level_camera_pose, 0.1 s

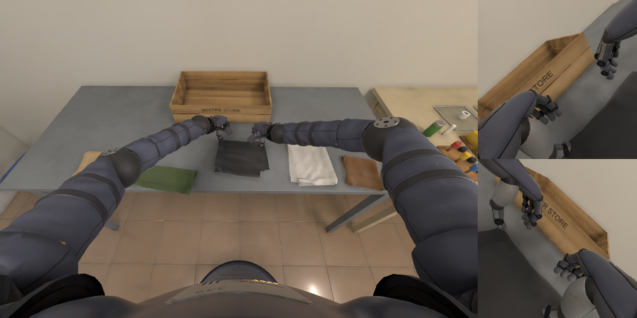R 86 653 565, -8 99 15, -29 -17 94, 55, tips 15 12 125, 21 82 126, 3 82 125, -13 82 122, -27 84 110. L -69 652 604, 12 98 14, -32 18 -93, 44, tips 15 -17 124, 21 -77 125, 4 -77 125, -13 -77 122, -28 -79 109. Base. Head 0 55. Camera 706, 0 82 57, 100 0 0
R522663391492599515471483594055t500500500i500500500m500500500r500500500l500500500 L483663401512598514468518407044t500500500i500500500m500500500r500500500l500500500 B500500500 E500500

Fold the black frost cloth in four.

R522663393492599515471483594056t500499500m501501500l500501500 L483663402512598515468518407046t500501500m500499500l500499500
